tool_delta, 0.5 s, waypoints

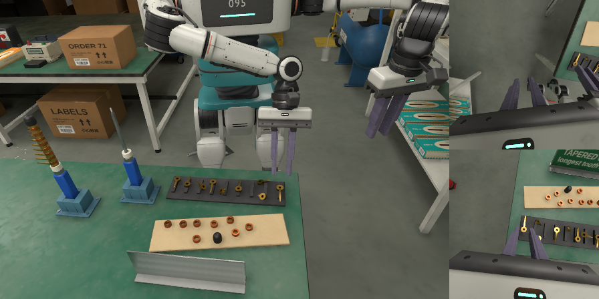R 120 515 557, -6 92 -40, -99 0 15, 26. L 351 413 574, -3 99 10, -98 0 -22, 26. Base. Camera 590, -4 62 79, 100 6 0

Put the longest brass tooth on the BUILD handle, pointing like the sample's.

R497500542501500499500 L500500501500500501500 B500500500
